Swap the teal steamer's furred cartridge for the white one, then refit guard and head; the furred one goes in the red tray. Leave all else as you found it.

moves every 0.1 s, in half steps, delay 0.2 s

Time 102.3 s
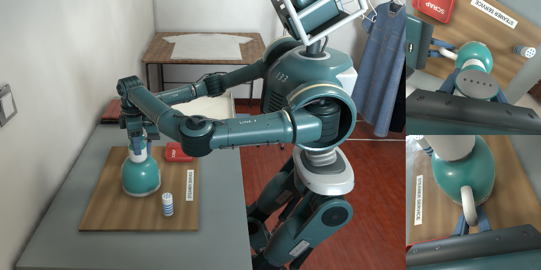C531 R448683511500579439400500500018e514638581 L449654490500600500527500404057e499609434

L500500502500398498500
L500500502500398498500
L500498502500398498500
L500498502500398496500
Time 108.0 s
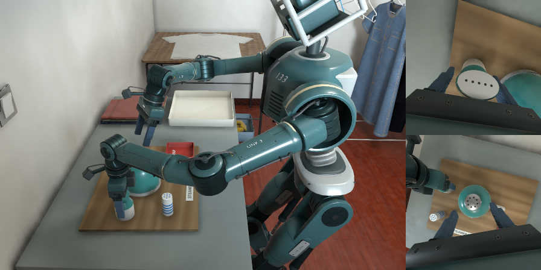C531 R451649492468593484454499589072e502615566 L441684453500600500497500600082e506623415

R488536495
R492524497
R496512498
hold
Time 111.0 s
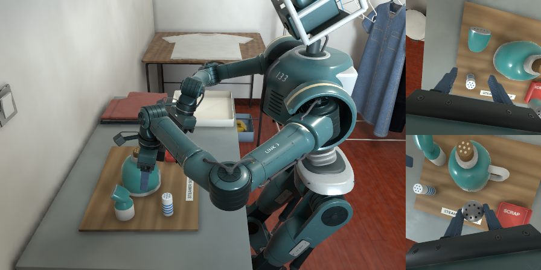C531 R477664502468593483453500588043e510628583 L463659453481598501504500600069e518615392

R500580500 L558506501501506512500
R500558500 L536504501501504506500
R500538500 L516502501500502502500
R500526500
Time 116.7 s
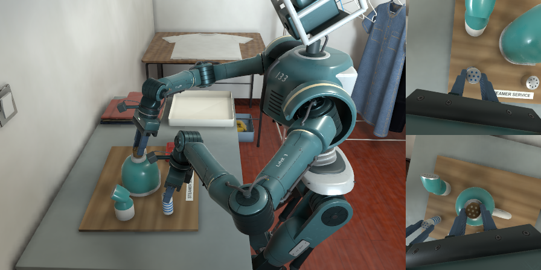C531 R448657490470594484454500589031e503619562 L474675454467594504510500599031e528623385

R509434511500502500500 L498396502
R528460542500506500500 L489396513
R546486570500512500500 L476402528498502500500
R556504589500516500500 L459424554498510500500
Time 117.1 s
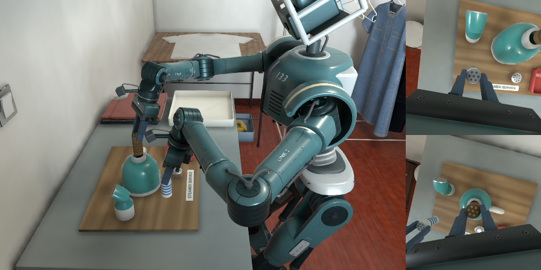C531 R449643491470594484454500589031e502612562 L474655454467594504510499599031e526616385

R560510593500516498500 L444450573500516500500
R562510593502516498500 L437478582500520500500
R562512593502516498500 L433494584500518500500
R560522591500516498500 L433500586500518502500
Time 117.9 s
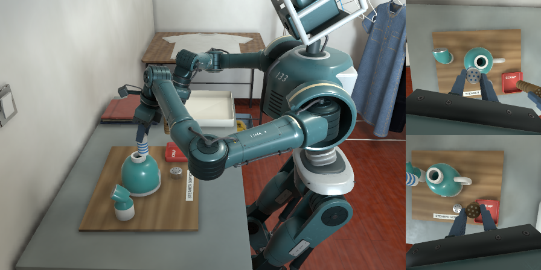C531 R472646527467594491474500597031e515618598 L453638482470595509529500596031e504609414

R511588515 L493528509
R505566506 L498518500
R502542502 L500506498502500500500
R500518500
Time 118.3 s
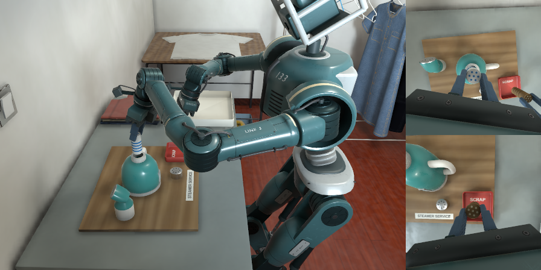C531 R478664535467594492479500598031e524626607 L448643489470595510534501594031e502610420

R500506500 L500500500
hold
hold
hold
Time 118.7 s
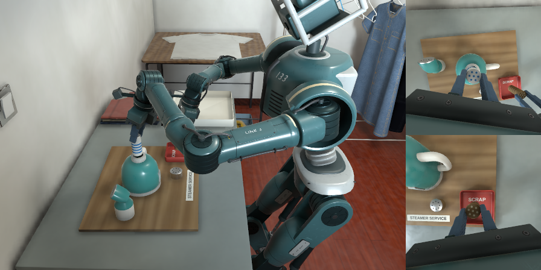C531 R478669535467594493479500598031e526628608 L448644489470595511534500594031e502611420

L500502502
L502506502
L502510502
L500510500
L500510500
L500510500
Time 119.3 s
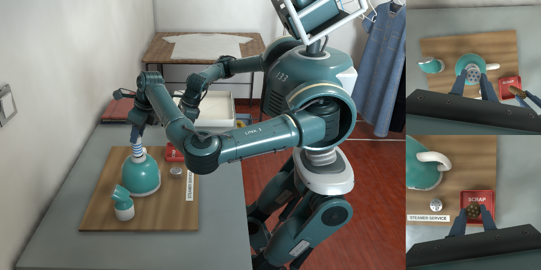C531 R478669535467594493479500598031e526628608 L448645489470595511534500594031e502611420

L500510500
L500508498
L500504498
hold
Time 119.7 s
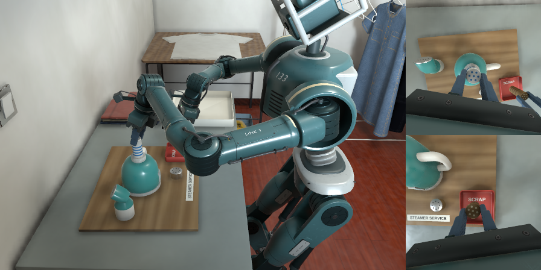C531 R478669535467594493479500598031e526628608 L448647489470595511534500594031e503612420

hold
R500508498 L500508498
R500518498 L500518498
R500526500 L500530500
R500526500 L500536500
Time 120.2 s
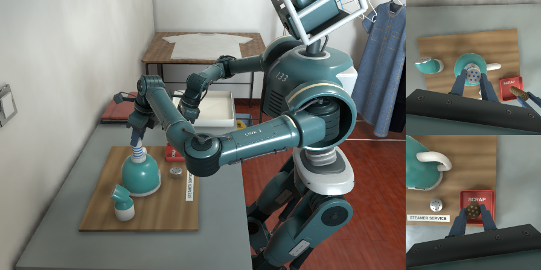C531 R478670535467594493479500598031e526629608 L448648489470595511534500594031e503613419

R500524500 L500538498
R500520500 L500532498
R502514500 L500524498
R500506500502500500525 L500516498
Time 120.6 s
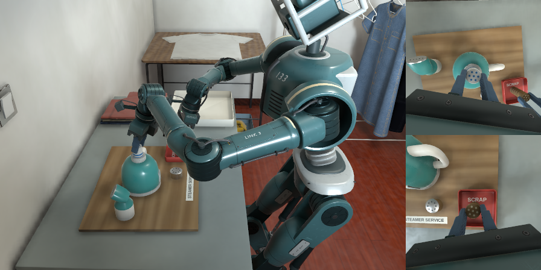C531 R478675535467594493479500598031e527631607 L448655489470595511534500594031e503616419

L500510498
R500500500
hold
hold
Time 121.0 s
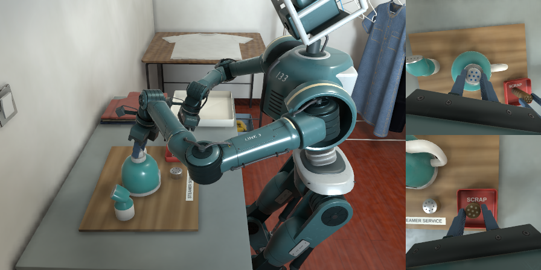C531 R478677535467594493479499598040e527632607 L448659489469595511534500594031e504618419

hold
L500504498498500500525
L500502498
hold
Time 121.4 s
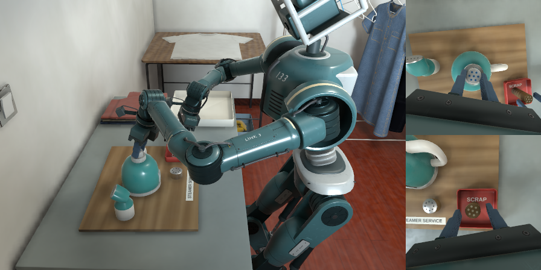C531 R478677535467594493479499598056e527632607 L448659489469595511534500594031e504618419

hold
L500498502
hold
hold
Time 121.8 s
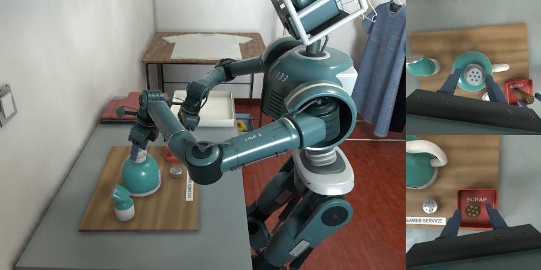C531 R478677535467594493479499598056e527632607 L448659489469595510534501594056e504618419

hold
R500488500 L500488500
R500472496500500500503 L500472500
R502456482498496500500 L497448492
R508452459498488500510 L494434478500496496511
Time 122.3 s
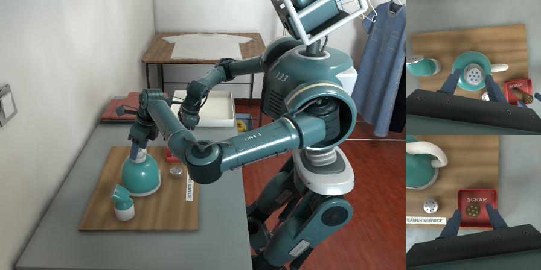C531 R478675535467594493479499598056e527631607 L448657489469595510534501594056e504618419

R514476429500480500500 L489452449499486486500
R516508404500474500506 L485480423498478478520
R517524398500472500500 L482500407496474474500
R516522408498476502500 L479506403496472474512
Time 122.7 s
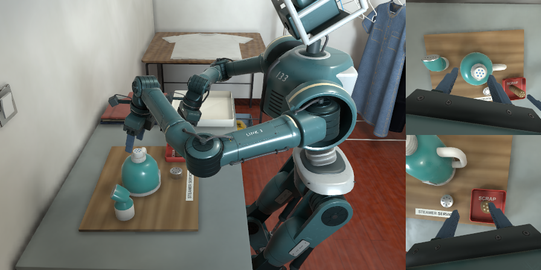C531 R480668524467594489469500595071e522630602 L447647482475596508528499596071e503612418

R512516433498482502500 L482512407496472474500
R508512459498488500500 L484520413496472474504
R504506482 L486538431496480480500
R501502494500498500503 L490554453497488488500
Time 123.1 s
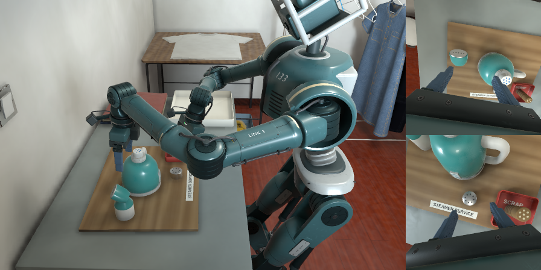C531 R483673507469594484454500589072e515634589 L443649462493600502508498600090e504610414

L496552476
L499538492
L500518500
hold
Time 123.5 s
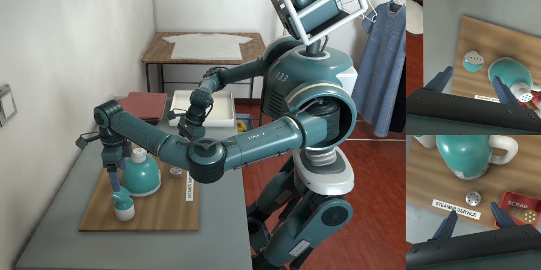C531 R484673506469594483452500588075e515634587 L441658453501600501499499600090e505613413

hold
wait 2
R496510498 L500514500
R492522497 L498532500498500500493
R485542493 L498558500
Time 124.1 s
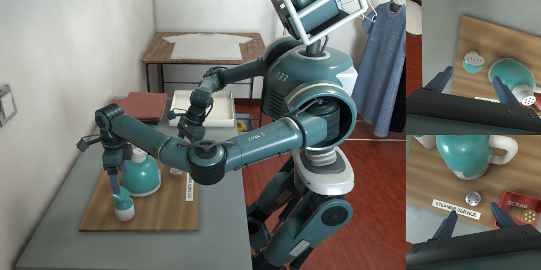C531 R483673506469594483453500588075e515634587 L441660453500600501499499600090e505614413

R481556490500500500493 L498576500500498500494
R481560490 L500582500
R483552491498500500490 L500574500
R487540493 L500554500
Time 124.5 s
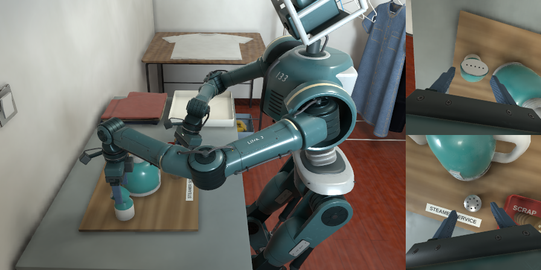C531 R480683504469594483453500588070e515637586 L441673453500600500499500600079e506618414

R492528495 L500536500
R496514496 L500518500
L500506500500500502497
L500500500
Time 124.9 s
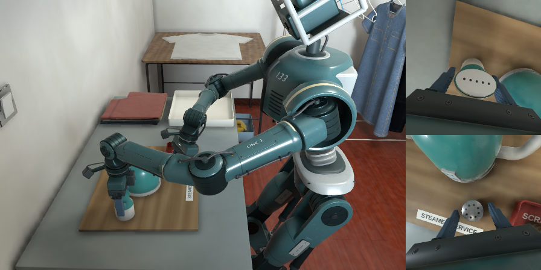C531 R478690503469594483453501588065e517641584 L441683453500600500499500600079e506623416

R500500500500500500460 L500500500500500500460
R500500500500500500460 L500500500500500498460
R500502500500500500460 L500500500500500500460
R500500500500500500460 L500500500500500500460
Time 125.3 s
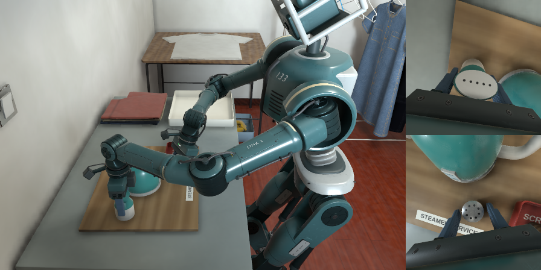C531 R478691503469594483453501588054e517641584 L441684453500600500499500600062e507624416

R500500500500500500490 L500500500500500500490
R500500500500500500490 L500500500500500500490
R500500500500500500490 L500500500500500500490
hold
hold
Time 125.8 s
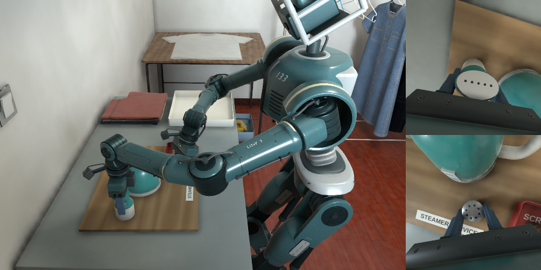C531 R478691503469594483453501588043e517641584 L441684453500600500499500600057e507624416

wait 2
R500488500
R498470500
R498440500
R500416500
R500398500
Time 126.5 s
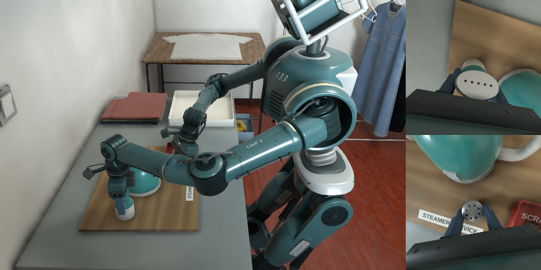C531 R477688503469594483453501588043e516640584 L441684453500600500499500600057e507624416

R498392500502500500500
R492390497 L500492500
R479396490 L500480500
R452416478 L498464500
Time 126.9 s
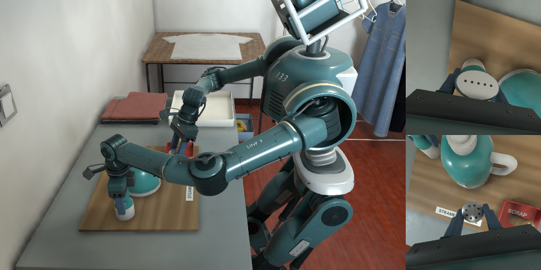C531 R477668503469594483453501588043e512632584 L441684453500600500499500600057e507624416

R425440468500502500500 L498456500
R406468462 L500452500
R402490458500502502500 L500454500
R412504464 L500462500
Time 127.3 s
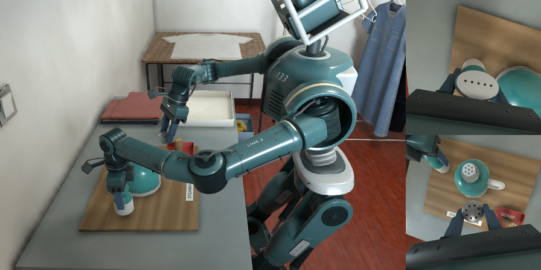C531 R468650499470594483453500588043e506621576 L441678453500600500499500600057e506621415

R431512470500502502500 L500472500
R456520484
R481526494 L500496500
R496520498
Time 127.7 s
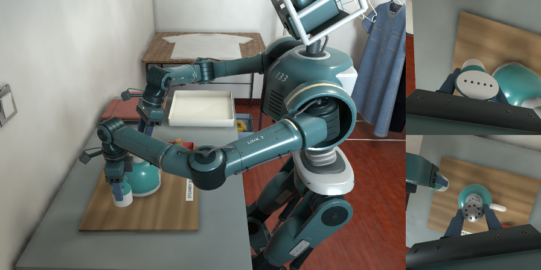C531 R450649491470594484454500589043e502616563 L441669453500600500499500600057e506618414

R500508500500500502500
hold
hold
R500508500
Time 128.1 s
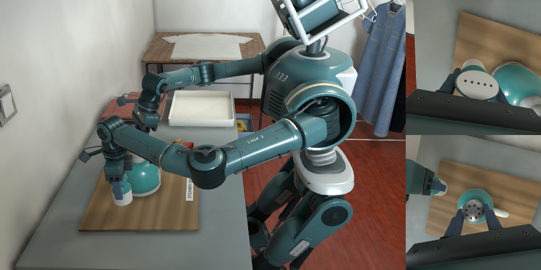C531 R448653490469594484454500589043e503618562 L441669453500600500499500600057e505618414

R500518500
R500522502
R500522502
R500522500
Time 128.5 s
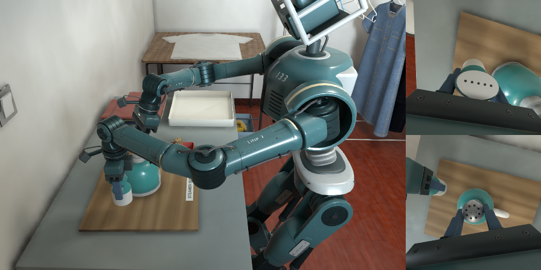C531 R448654490468594484454500589043e503619562 L441669453500600500499500600057e505618414

R500520500
R500512500
R500504500500500500523
hold
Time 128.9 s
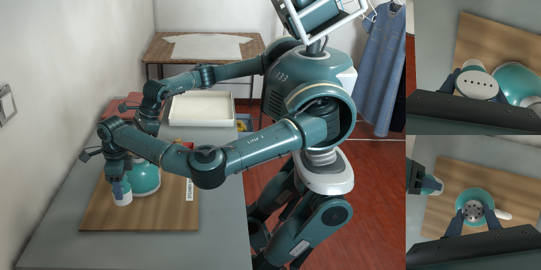C531 R448659490468594484454500589043e503621562 L441669453500600500499500600057e505618414

R500502500
hold
hold
hold
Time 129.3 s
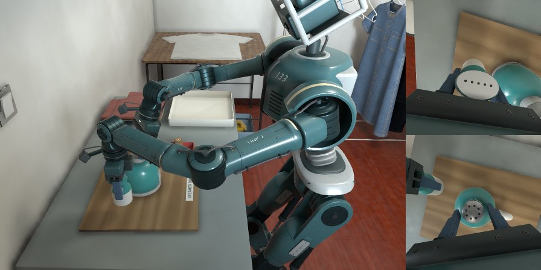C531 R448660490468594484454500589064e503621562 L441669453500600500499500600057e505618414

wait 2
R500488500
R500472502
R501450506
R499438514498496500500
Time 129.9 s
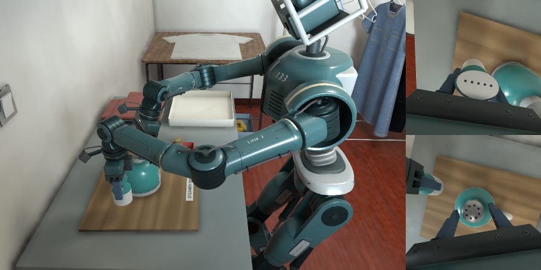C531 R448659490468594484454500589066e503621562 L441669453500600500499500600057e505618414

R500452524496482502500
R501476532492470505500 L500496500
R502494540490466505500 L500488500
R502500546490464505500 L500476500
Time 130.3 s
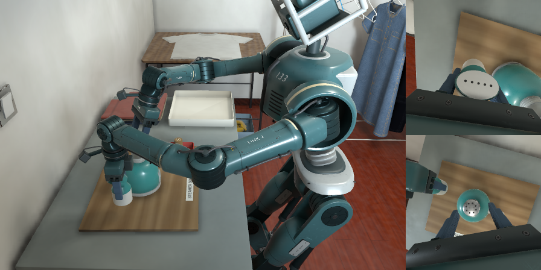C531 R448648493469593481450500586066e502616565 L441669453500600500499500600057e505618414

R502504546490464505500 L500452500
R502504546490464505500 L500430502
R504504546490464505500 L501414508
R502504546491464507500 L504408518
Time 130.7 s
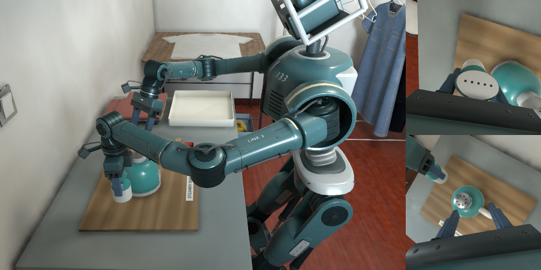C531 R448647502472590467429503570066e506619578 L441664453500600500499500600057e505615414

R502508542491464507500 L508416541500502500500
R503512538490464505500 L512432563
R501520536490462505500 L515458583
R499530536490462505497 L518478593
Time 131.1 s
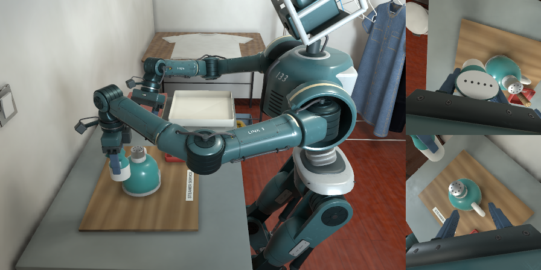C531 R449648512478586455413504549066e510622589 L442646457500600500499500600057e503607416

R499544532492464505500 L519494597500502498500
R498556528492464505500 L518500593
R496560522491466507500 L515506577500502500500
R497560516492470505497 L511512557
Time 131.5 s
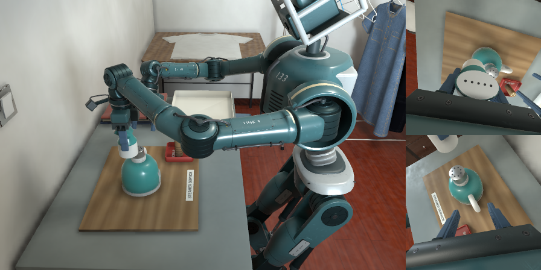C531 R449655519489582444403503524063e514626593 L445640476500600500500500600057e500604427

R497546508494478505500 L507520532
R498528504496486502500 L503522514
R498512502 L500514502
R500504500
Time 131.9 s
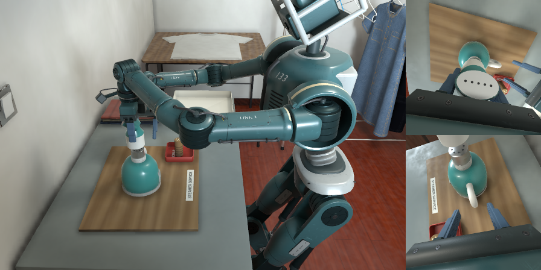C531 R448666523499579439400501502060e515631591 L448642489500600499501501600057e499604436

hold
hold
R499508494502500500497 L502508500
R499520486502500502490 L502516502
R500536472 L502524500
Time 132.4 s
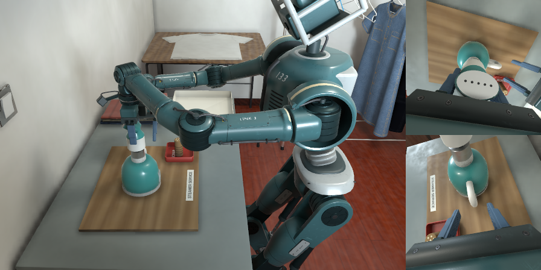C531 R448668523500578438400500500060e515632590 L448644489500600500501500600057e499605436

R501550464500502500493 L500524500
R500552460 L500522500
R501548462500500500497 L500518500
R499536470 L500510500
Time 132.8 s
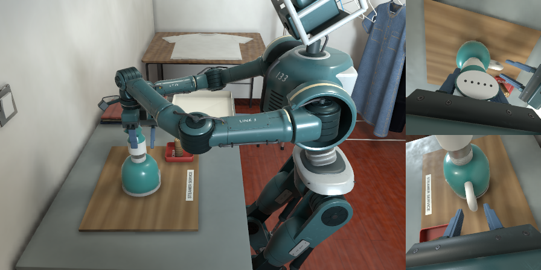C531 R448675518500579439400500500043e514635587 L448648489500600500501500600057e499608435

R498526480
R499514490
hold
hold
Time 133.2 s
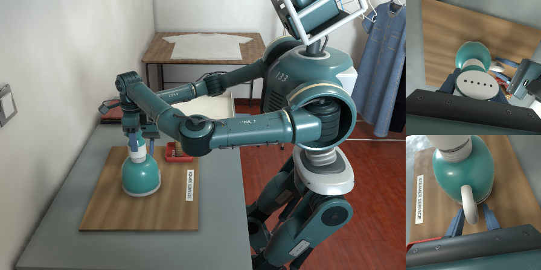C531 R448683511500579439400500500040e514638581 L448651489500600500501500600057e499609435

R500498500500500500460
hold
R500500500 L500500500
hold
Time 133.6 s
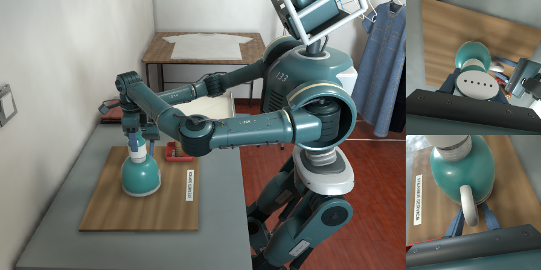C531 R448684511500579439400500500038e514638581 L448651489500600500501500600057e499609435

hold
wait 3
L500502500
L500504502
L500506502
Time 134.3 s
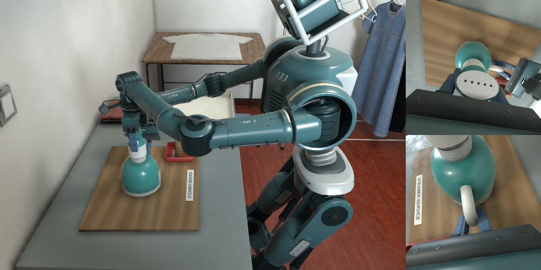C531 R448684511500579439400500500018e514638581 L448651489500600500501500600057e499609435

L500508502
L500510500
L500510500
L500508500
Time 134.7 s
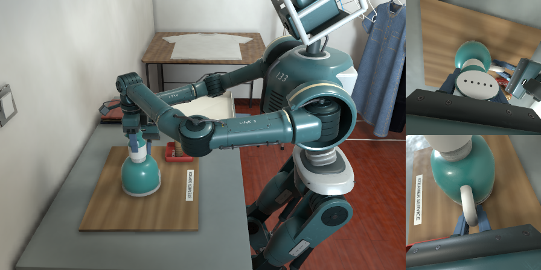C531 R448684511500579439400500500018e514638581 L448652490500600500501500600057e499609435

L500508500
L500506500
hold
hold
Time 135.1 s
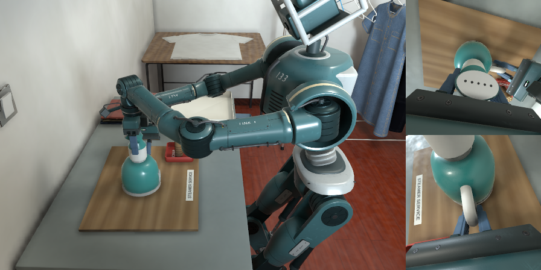C531 R448684511500579439400500500018e514638581 L448654490500600500501500600057e499610435

L500504500500544500500
L500504500500588502500
L500504500500608502500
L500504500500608502500
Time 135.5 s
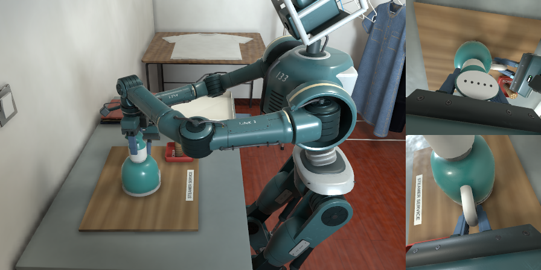C531 R448684511500579439400500500018e514638581 L448654490500600500521500598057e499610435

L500504500500610502500
L500504500502610502500
L498504500500610502500
L498506500500610502500
